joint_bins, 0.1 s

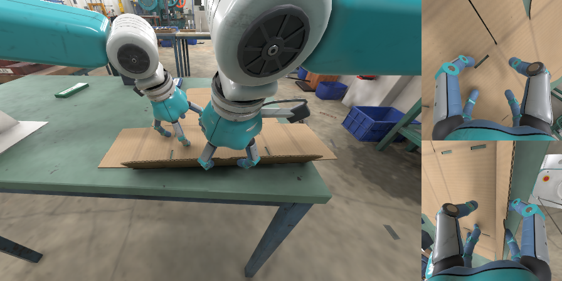R joints 63 23 -76 113 43 -96 -39, 379 -28 67, 38 2 -93, -68 69 -26, 67, tips 0 -40 123, 39 0 123, 0 41 123, -40 0 123. L joints 65 34 -78 93 55 -62 -91, 499 70 28, 32 -21 -92, 94 22 28, 78, tips 0 46 123, 46 0 124, 0 -46 123, -46 0 123. Torso joints 485. Base. Head 0 40. Camera 159 0 269, 77 0 -64, 0 -100 0

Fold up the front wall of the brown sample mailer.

130 128 131 123 133 130 123 106 128 128 128 128 128 128 128 128 128 128 128 128 130 126 128 125 135 125 124 206 128 128 128 128 128 128 128 128 128 128 128 128 128 128 128 128 128 128
